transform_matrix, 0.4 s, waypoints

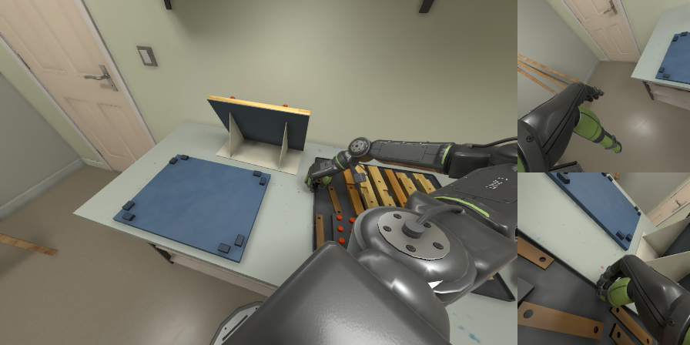R 287 -495 21, -1 -1 -100, 75 66 -1, 2, tips 15 37 125, 21 54 125, 4 54 125, -12 52 122, -27 52 109. L 405 382 421, 0 0 -100, -100 0 0, 96, tips 15 12 123, 21 -106 124, 4 -106 125, -13 -107 122, -28 -104 102. Base. Head -38 45. Camera 83 -52 549, 55 -44 -71, -62 -78 0
right matrix: -0.661 0.751 -0.006 0.287 0.751 0.661 -0.006 -0.495 -0.001 -0.008 -1.000 0.021; gripper: 0.002; thumb: 0.015 0.037 0.125; index: 0.021 0.054 0.125; middle: 0.004 0.054 0.125; ring: -0.012 0.052 0.122; little: -0.027 0.052 0.109
left matrix: 0.001 -1.000 -0.001 0.405 -1.000 -0.001 0.000 0.382 0.000 0.001 -1.000 0.421; gripper: 0.096; thumb: 0.015 0.012 0.123; index: 0.021 -0.106 0.124; middle: 0.004 -0.106 0.125; ring: -0.013 -0.107 0.122; little: -0.028 -0.104 0.102
base: 0.000 0.000 0.000
head: -0.670 0.786

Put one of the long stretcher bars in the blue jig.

right matrix: -0.660 0.751 -0.006 0.287 0.751 0.660 -0.007 -0.496 -0.001 -0.009 -1.000 0.036; gripper: 0.018; thumb: 0.015 0.030 0.125; index: 0.021 0.062 0.125; middle: 0.004 0.064 0.125; ring: -0.012 0.064 0.122; little: -0.029 0.066 0.110
left matrix: 0.001 -1.000 -0.002 0.404 -1.000 -0.001 -0.002 0.381 0.002 0.002 -1.000 0.422
